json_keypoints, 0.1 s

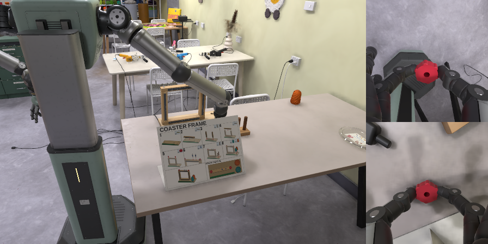R 80 -730 762, 0 -1 -100, -25 -97 1, 27, tips 0 -24 145, 23 101 131, 0 21 146, -23 100 131. L 304 296 886, 21 -2 -98, 70 -70 16, 25, tips 0 23 144, 23 -78 145, 0 -20 146, -23 -78 145. Base. Camera -1122 -410 1594, 87 -8 -49, -9 -100 1
{"right": {"points": [80.6, -729.4, 881.7, 86.1, -707.2, 761.5, 74.1, -753.0, 761.8], "thumb": [0.0, -24.1, 144.8], "index": [23.0, 101.0, 130.7], "middle": [0.0, 20.9, 146.3], "ring": [-23.0, 100.3, 130.8]}, "left": {"points": [278.9, 298.1, 1002.9, 320.3, 280.4, 889.3, 288.5, 312.0, 881.9], "thumb": [0.0, 22.7, 144.4], "index": [23.0, -77.8, 145.4], "middle": [0.0, -20.5, 145.9], "ring": [-23.0, -77.8, 145.1]}, "base": [0.0, 0.0, 0.000]}

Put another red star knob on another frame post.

{"right": {"points": [80.4, -729.3, 882.1, 84.0, -714.8, 762.0, 76.0, -745.2, 762.2], "thumb": [0.0, -16.1, 142.3], "index": [23.0, 93.2, 137.0], "middle": [0.0, 9.7, 142.5], "ring": [-23.0, 94.4, 135.8]}, "left": {"points": [278.7, 298.1, 1003.0, 315.0, 285.5, 888.3, 293.6, 306.8, 883.2], "thumb": [0.0, 15.3, 142.0], "index": [23.0, -78.4, 145.0], "middle": [0.0, -8.2, 141.9], "ring": [-23.0, -77.7, 145.2]}, "base": [-0.1, -0.1, 0.000]}
